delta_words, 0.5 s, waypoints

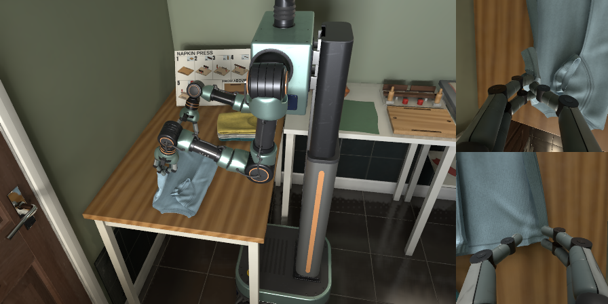R -249 900 1323, -32 92 -21, -94 -27 23, 30, tips 0 -24 146, 12 23 147, -12 22 147. L -291 848 1027, -29 91 31, 92 35 -19, 0, tips 0 4 144, 12 -5 148, -12 4 144. Base. Camera 1740, -3 60 80, 100 5 0

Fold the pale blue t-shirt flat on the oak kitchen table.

R left 22 up 3 away 5 cw 4 tipright 7 open 5t500498500i500503500m500503500 L right 21 down 3 near 5 tipaway 2 ccw 1 tipleft 2t500485492i500516492m500506496 B500500500
